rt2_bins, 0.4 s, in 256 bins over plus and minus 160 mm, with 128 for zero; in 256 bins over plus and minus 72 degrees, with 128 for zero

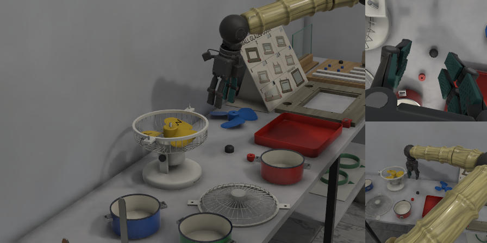R 741 -361 197, 18 -5 -98, -37 -93 -2, 56. Camera 294 1286 822, 31 -87 -38, -95 -32 -2

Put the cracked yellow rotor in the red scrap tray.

0 159 177 168 122 115 135 128
